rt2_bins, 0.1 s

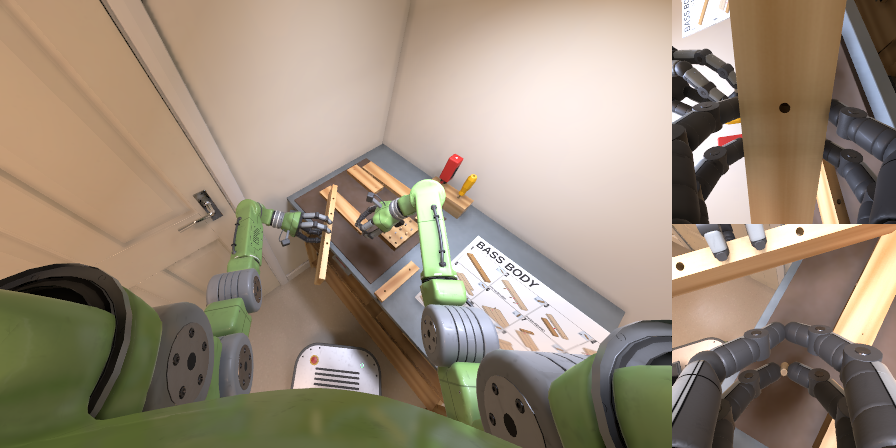R 518 -43 167, 14 55 -82, 96 -28 -2, 0, tips 19 -5 146, 18 8 146, -18 10 147, -18 -10 147. L 508 86 126, 0 -95 -32, 0 32 -95, 56, tips 19 36 146, 18 -36 146, -18 -36 146, -18 36 146. Base. Camera 104 7 797, 55 5 -83, 10 -100 0

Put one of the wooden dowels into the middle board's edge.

0 122 140 135 132 126 140 255 128 128 128 128 128 128 128 128 128 128 128 128 128 128 128 128 128 128 172 128 128 128 128 128 128 128 128 128 128 128 128 128 128 128
